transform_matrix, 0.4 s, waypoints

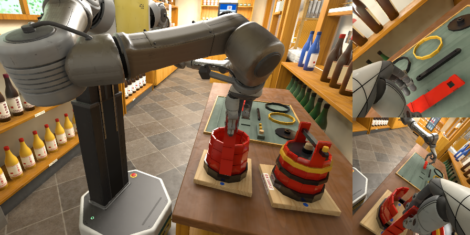R 584 -236 1014, 0 -3 -100, -12 99 -3, 2, tips 17 41 135, 26 59 136, 7 60 135, -11 47 60. L 548 496 861, 0 0 -100, -99 -14 0, 42, tips 14 -21 134, 26 -80 136, 7 -80 136, -11 -44 71. Base. Camera 642 -734 1267, -36 83 -43, 91 42 4
right matrix: -0.992 -0.123 0.005 0.584 -0.123 0.992 -0.028 -0.236 -0.001 -0.028 -1.000 1.014; gripper: 0.002; thumb: 0.017 0.041 0.135; index: 0.026 0.059 0.136; middle: 0.007 0.060 0.135; ring: -0.011 0.047 0.060
left matrix: 0.142 -0.990 -0.003 0.548 -0.990 -0.142 -0.003 0.496 0.002 0.003 -1.000 0.861; gripper: 0.042; thumb: 0.014 -0.021 0.134; index: 0.026 -0.080 0.136; middle: 0.007 -0.080 0.136; ring: -0.011 -0.044 0.071
base: 0.000 0.000 0.000

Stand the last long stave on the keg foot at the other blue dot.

right matrix: -0.994 -0.106 -0.017 0.584 -0.106 0.994 -0.010 -0.229 0.018 -0.009 -1.000 1.013; gripper: 0.000; thumb: 0.017 0.059 0.128; index: 0.024 0.050 0.133; middle: 0.006 0.051 0.130; ring: -0.012 0.046 0.060
left matrix: 0.142 -0.990 -0.002 0.549 -0.990 -0.142 -0.001 0.495 0.001 0.002 -1.000 0.861; gripper: 0.043; thumb: 0.013 -0.021 0.134
